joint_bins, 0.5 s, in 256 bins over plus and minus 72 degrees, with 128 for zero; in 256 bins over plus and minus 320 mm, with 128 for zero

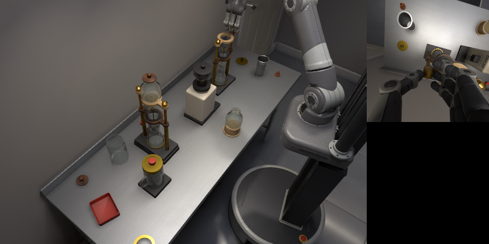R joints 42 40 3 64 -29 91 -153, 572 -431 1156, 0 0 -100, 5 100 0, 21, tips 0 -22 176, 30 19 178, 0 22 178, -30 19 178. Torso joints 832. Base. Camera 238 1011 2064, 26 -59 -77, -91 -41 1

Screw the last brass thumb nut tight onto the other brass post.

117 128 108 129 142 128 209 8 128 130 127 128 127 128 128 126 127 128 126 127 128 128 128 128
